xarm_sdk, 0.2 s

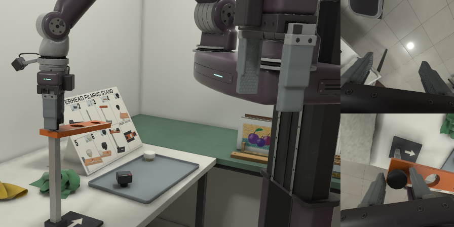R 520 -42 1097, 1 1 -100, -25 -97 -1, 49. L 251 458 1258, 0 -1 -100, 0 100 -1, 94. Base. Camera 492 868 1333, -27 -94 -23, -96 27 4
right.set_servo_cartesian([520.4, -42.0, 1096.9, -179.3, -0.7, -14.7])
right.set_gripper_position(446)
left.set_servo_cartesian([251.1, 458.3, 1257.9, -179.4, 0.1, 179.9])
left.set_gripper_position(850)
base.move(0.0, 0.0, 0.0)

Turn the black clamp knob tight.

right.set_servo_cartesian([519.9, -41.7, 1096.8, -179.0, -0.8, -13.6])
left.set_servo_cartesian([250.9, 458.3, 1257.9, -179.5, 0.2, 179.9])
base.move(-0.1, -0.1, 0.0)
